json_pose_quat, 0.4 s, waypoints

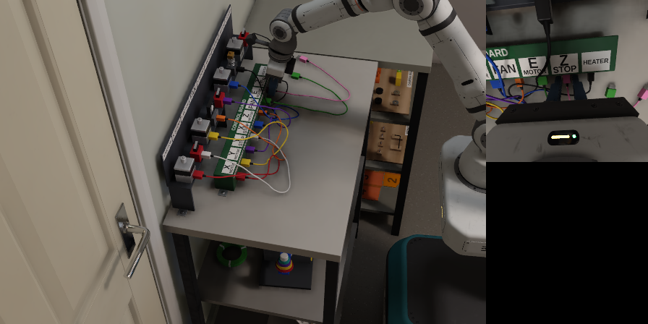R 643 -189 37, 18 -2 -98, -10 -99 0, 21. Base. Camera 438 1260 1314, 14 -66 -73, -99 -15 -6
{"arm": {"position": [0.643, -0.189, 0.037], "rotation": [0.004, 0.995, -0.051, 0.091], "gripper": 0.021}, "base": [0.000, 0.000, 0.000]}

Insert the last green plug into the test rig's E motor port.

{"arm": {"position": [0.628, -0.216, 0.075], "rotation": [0.006, 0.993, -0.071, 0.091], "gripper": 0.027}}
